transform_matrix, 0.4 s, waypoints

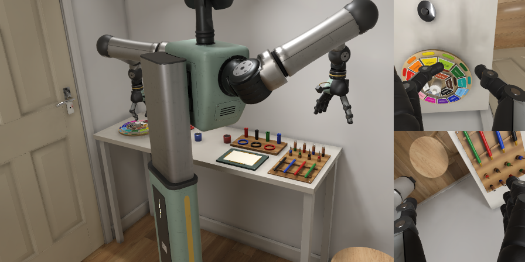R 522 -155 274, 0 0 -100, 0 100 0, 126, tips 0 -75 145, 23 74 147, 0 74 147, -23 74 147. L 24 702 131, 1 1 -100, -96 -29 -1, 46, tips 0 33 145, 23 -100 132, 0 -31 147, -23 -102 129. Base. Camera -577 -1132 797, 42 83 -38, 88 -47 -6
right matrix: -1.000 -0.001 0.003 0.522 -0.001 1.000 0.002 -0.155 -0.003 0.002 -1.000 0.274; gripper: 0.126; thumb: 0.000 -0.075 0.145; index: 0.023 0.074 0.147; middle: 0.000 0.074 0.147; ring: -0.023 0.074 0.147
left matrix: 0.292 -0.956 0.012 0.024 -0.956 -0.292 0.006 0.702 -0.002 -0.013 -1.000 0.131; gripper: 0.046; thumb: 0.000 0.033 0.145; index: 0.023 -0.100 0.132; middle: 0.000 -0.031 0.147; ring: -0.023 -0.102 0.129
base: 0.000 0.000 0.000

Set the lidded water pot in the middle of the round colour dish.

done
